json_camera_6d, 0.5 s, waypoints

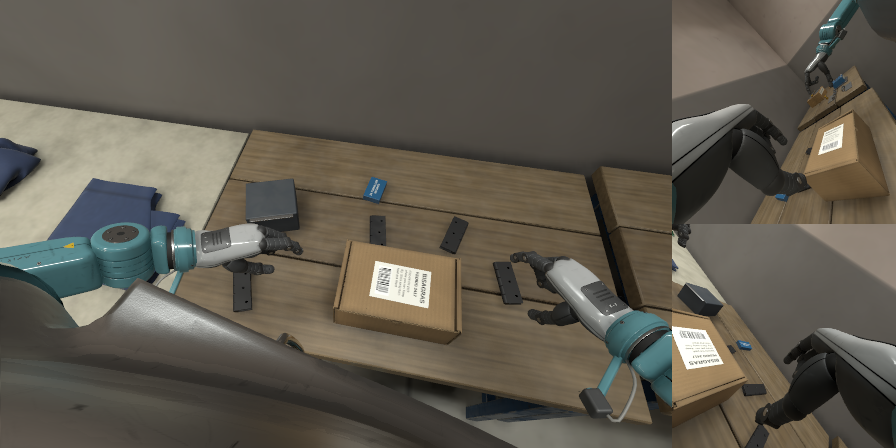R 299 97 521, -12 15 98, -27 -96 11, 51, tips 15 2 125, 15 91 125, 6 44 74. L -90 59 552, 55 30 78, -78 51 36, 32, tips 15 -14 124, 15 -79 125, 7 -43 74. Base. Head 23 57. Camera 711, 0 -54 -84
{"right": {"position": [0.299, 0.097, 0.521], "rotation": [-0.956, 0.247, -0.157, -0.266, -0.958, 0.112], "gripper": 0.051, "thumb": [0.015, 0.002, 0.125], "index": [0.015, 0.091, 0.125], "middle": [0.006, 0.044, 0.074]}, "left": {"position": [-0.090, 0.059, 0.552], "rotation": [0.291, 0.803, -0.521, -0.780, 0.514, 0.356], "gripper": 0.032, "thumb": [0.015, -0.014, 0.124], "index": [0.015, -0.079, 0.125], "middle": [0.007, -0.043, 0.074]}, "base": [0.000, 0.000, 0.000], "head": [0.399, 0.998]}

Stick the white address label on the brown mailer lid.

{"right": {"position": [0.317, 0.102, 0.509], "rotation": [-0.956, 0.246, -0.159, -0.265, -0.958, 0.113], "gripper": 0.051, "thumb": [0.015, 0.002, 0.125], "index": [0.014, 0.092, 0.125], "middle": [0.006, 0.044, 0.075]}, "left": {"position": [-0.090, 0.059, 0.553], "rotation": [0.291, 0.803, -0.521, -0.781, 0.514, 0.356], "gripper": 0.032, "thumb": [0.015, -0.015, 0.124], "index": [0.015, -0.079, 0.125], "middle": [0.006, -0.043, 0.074]}, "base": [0.000, -0.001, 0.000], "head": [0.399, 0.998]}
